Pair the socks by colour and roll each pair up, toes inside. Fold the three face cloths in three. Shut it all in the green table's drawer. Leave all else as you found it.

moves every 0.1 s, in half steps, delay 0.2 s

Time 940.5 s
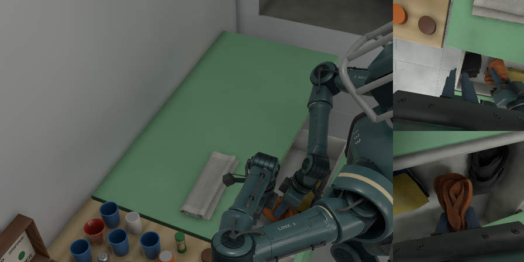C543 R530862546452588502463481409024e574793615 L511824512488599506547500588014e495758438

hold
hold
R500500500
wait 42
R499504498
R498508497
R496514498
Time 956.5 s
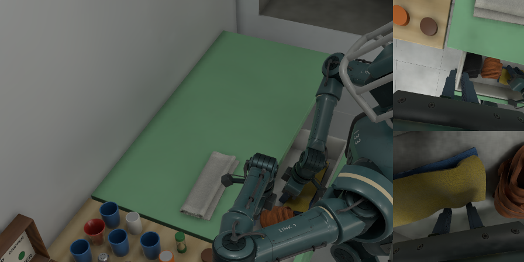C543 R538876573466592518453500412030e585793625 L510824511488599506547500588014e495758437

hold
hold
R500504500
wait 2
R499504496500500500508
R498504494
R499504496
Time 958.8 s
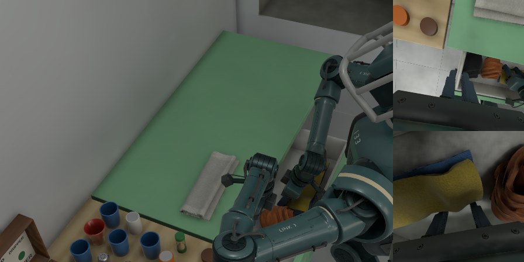C543 R538876572465592519453500412046e583793624 L510824511488599506547500588014e495758437

R503474500
hold
hold
R500500500
hold
R501500502499500498540
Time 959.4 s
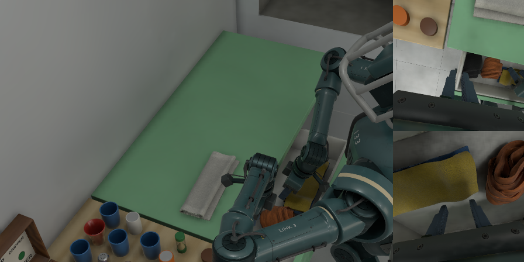C543 R539868572465592519453500412046e584788626 L510824511488599506547500588014e495758437

R506496505498500497540
R514490509496500495540
R525484513496500491540
R536482518493500488535
R541486521492500486500
R543492523492500483500e531474524
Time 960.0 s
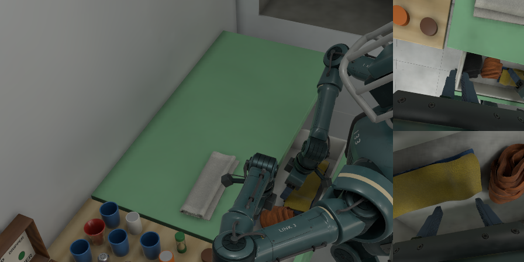C543 R542866574469594516453500412074e587786629 L510824511488599506547500588014e495758437

R543498520492500483500
R543502520492500483500
R543508520491500482500
R542510518491500482500
R533510513493500488500
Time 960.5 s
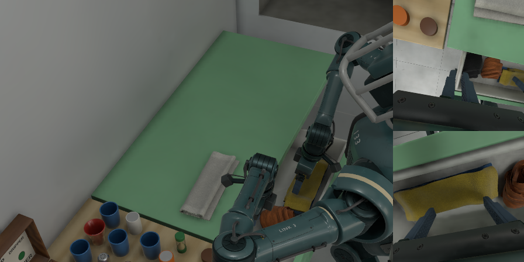C543 R554864579483598509453500412100e596781635 L510824511488599506547500588014e496758437

R522508509497500492500
R511504504
R502502503499500498500
hold
hold
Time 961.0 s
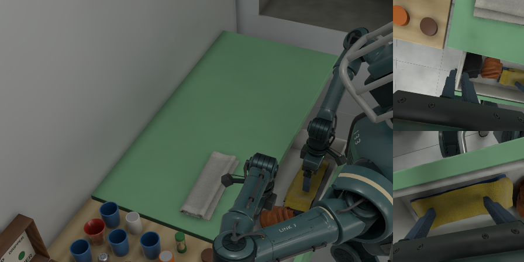C543 R561866582494600503453500412100e602780638 L510824511488599506547500588014e496758437

R495498496501500502460
R487498493502500503460
R476498488502500503460
R468498484504500505460e467500487
R465498481503500508460e465500484
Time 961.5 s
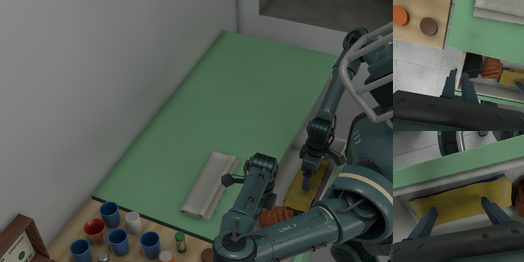C543 R560866582493600504453500412088e601780637 L510824511488599506547500588014e496758437

R464498482503500508463
R462498484503500508500
R462500484503500508500
R465504484503500508500
R467508483503500508500
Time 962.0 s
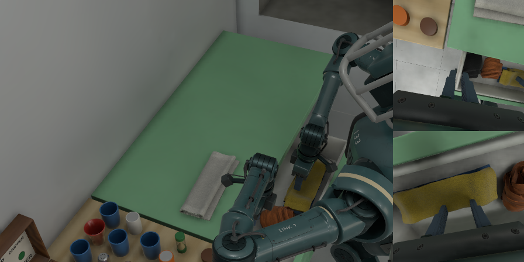C543 R550866577487599507453500412043e593781633 L510824511488599506547500588014e495758437

R466514486504500505500
R469518489504500505500
R478516491
R488510494500500503500
R493504498
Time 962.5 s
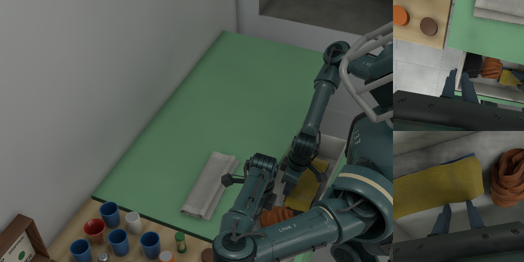C543 R541868573481598510453500412033e585785628 L510824511488599506547500588014e495758437

hold
hold
R506498501500500500540
R511494504499500498540
R519490511499500496540e510482513
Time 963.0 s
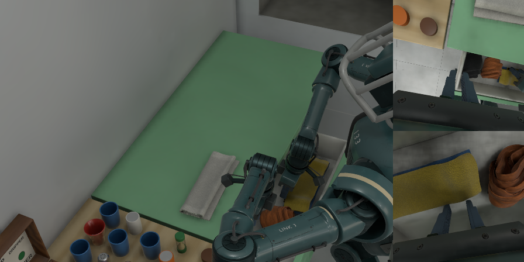C543 R539870573480597510453500412033e584786627 L510824511488599506547500588014e495758437

R527488515498500494540 Le501492502
R532490518497500492540
R535492519497500492536
R536496518495500494500
R535500516495500494500
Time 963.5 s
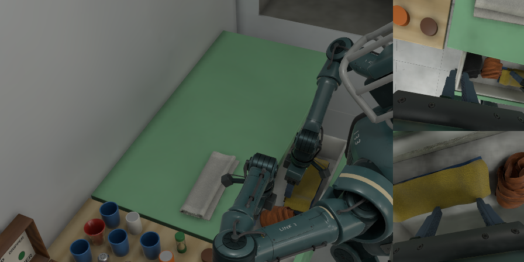C543 R546867576485599508453500412078e588783631 L510824511488599506547500588014e496757437

R536502518497500492500
R536502518497500492500
R535502516498500494500
R533504513498500494500
R526504511
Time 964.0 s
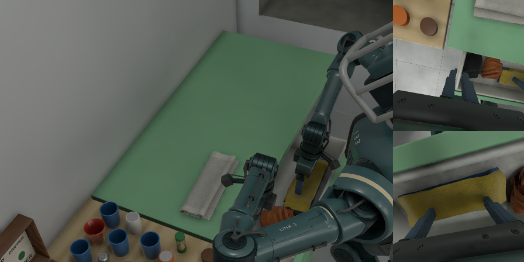C543 R556867581491599504453500412100e597781636 L510824511488599506547500588014e496757437

R515504506498500497500
R507502502
hold
hold
hold
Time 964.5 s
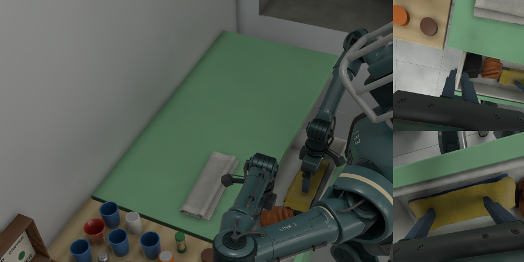C543 R561868583494600503453499412100e602781638 L510824511488599506547500588014e496757437

R500504500
R500510500
R502514499e492502496
R502518499
R500520500
R501520502
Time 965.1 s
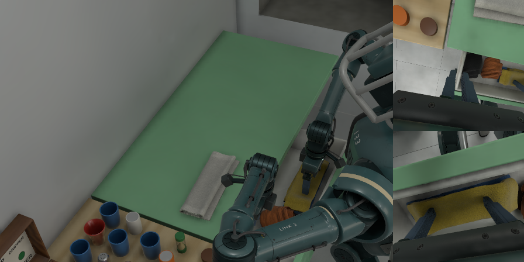C543 R561870583494600503453499412100e602782637 L510824511488599506547500588014e496757437

R500516500
R500512500
hold
R500504500
hold
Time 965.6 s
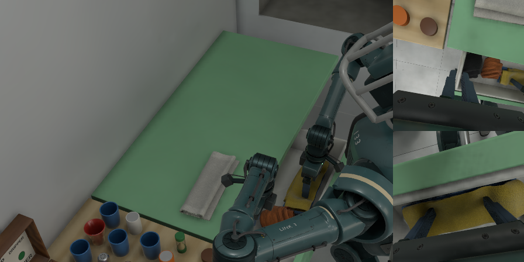C543 R561874583494600503453499412100e601784637 L510824511488599506547500588014e496757437

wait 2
R498502501
R495502504501500502500
R490502507502500503500
R483502511504500505500
R478502514505500506500
R477502515503500508500
R477502515503500508500
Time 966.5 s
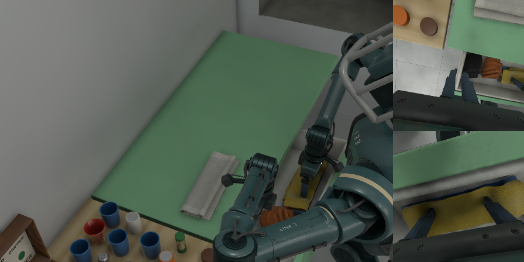C543 R559874584492600504453500412100e601784636 L510824511488599506547500588014e496757437

R478502517505500506500
R477502515505500506500 L500500500
R477502515504500509500
R478502514504500509500
R479502516504502509500e497496500
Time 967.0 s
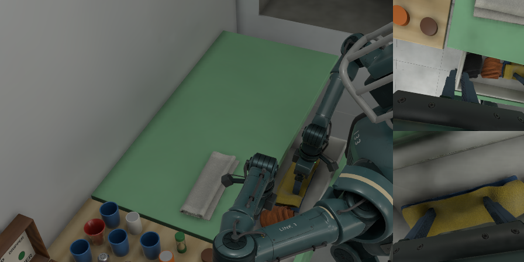C543 R553874587486599507453500411100e601784636 L510824511488599506547500588014e496757437

R478502514504500509500
R478502514504500509500
R480502513504500509500
R481502515506500508500
R484502512506500508500
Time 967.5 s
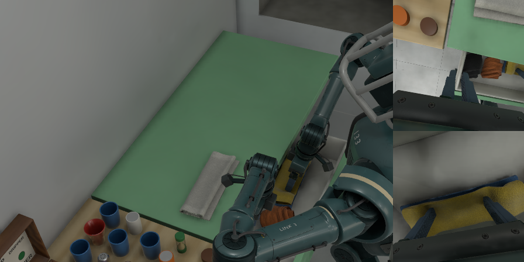C543 R548874591478597511453499411100e600784636 L510824511488599506547500588014e496757437

R486502511503500508500
R490502507
R494502505502502503500
R495502504
hold
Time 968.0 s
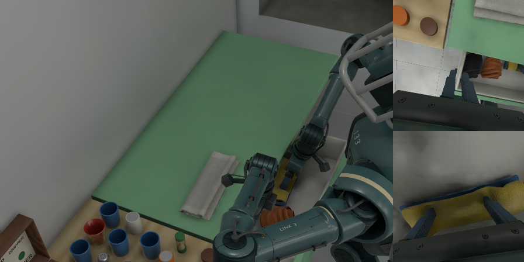C543 R544874593472595514454499411100e601785636 L510824511488599506547500588014e496757437

hold
hold
hold
R504494499500500500500
R510486497
R515474493499500498500
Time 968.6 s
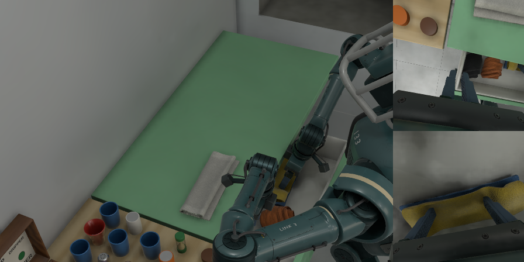C543 R544874593471595515453500412100e600785636 L510824511488599506547500588014e496757437

R520460490498500497500e508474507
R520452490499500496500e507466510
R516450491498498494500
R512450493497496492500
R511450494496498491500
